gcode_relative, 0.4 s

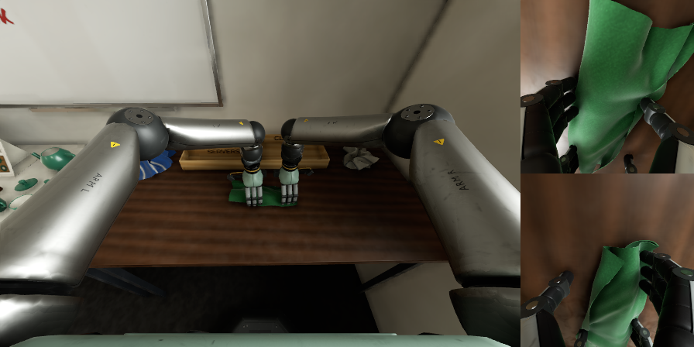R 605 -110 17, -2 0 -100, -99 -10 2, 93, tips 0 -57 145, 23 51 146, 0 54 147, -23 53 146. L 594 29 17, -2 -1 -100, 99 10 -2, 89, tips 0 55 144, 23 -49 146, 0 -51 146, -23 -48 146. Base. Head 0 46. Camera 135 0 616, 69 0 -72, 0 -100 0

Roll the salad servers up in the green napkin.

T1 G91 G1 X4.8 Y0.5 Z0.9 A0.0 B0.0 C0.0 S98.6
T1 M100 (thumb) 0.0 -1.7 0.1
T1 M100 (index) 0.0 5.3 0.1
T1 M100 (middle) 0.0 -0.4 0.0
T1 M100 (ring) 0.0 0.7 0.1
T2 G91 G1 X4.7 Y0.3 Z0.4 A0.0 B0.0 C0.0 S96.3
T2 M100 (thumb) 0.0 0.3 0.2
T2 M100 (index) 0.0 -3.6 0.1
T2 M100 (middle) 0.0 -0.8 0.0
T2 M100 (ring) 0.0 -4.9 -0.1
